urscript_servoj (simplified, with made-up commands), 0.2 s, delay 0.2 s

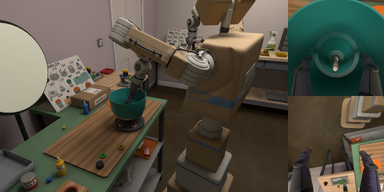R joints -23 137 37 121 -68 38 63, 317 -351 1156, 0 0 -100, 0 100 0, 126, tips 0 -74 146, 0 74 147. L joints 116 15 -125 119 -65 -10 -59, 405 211 1001, 34 13 -93, 37 -93 0, 126, tips 0 74 146, 0 -73 147. Torso joints 577. Base. Camera -223 863 1495, 56 -70 -45, -79 -62 -1
right: servoj([-0.3987, 2.3956, 0.6513, 2.1085, -1.1927, 0.6577, 1.1076])
right: rq_move(0)
right: set_thumb([0.000, -0.074, 0.146])
right: set_index([0.000, 0.074, 0.147])
left: servoj([2.0208, 0.2684, -2.1831, 2.0770, -1.1402, -0.1712, -1.0319])
left: rq_move(0)
left: set_thumb([0.000, 0.074, 0.146])
left: set_index([0.000, -0.073, 0.147])
set_torso([0.577])
set_base([0.000, 0.000, 0.0000])

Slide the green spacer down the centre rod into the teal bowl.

right: servoj([-0.4026, 2.3944, 0.6507, 2.1102, -1.1901, 0.6531, 1.1096])
left: servoj([2.1546, 0.2948, -2.1366, 2.1038, -1.1665, -0.0316, -1.0435])
left: set_thumb([0.000, 0.075, 0.147])
left: set_index([0.000, -0.074, 0.147])
set_torso([0.579])
set_base([0.000, 0.000, 0.0006])
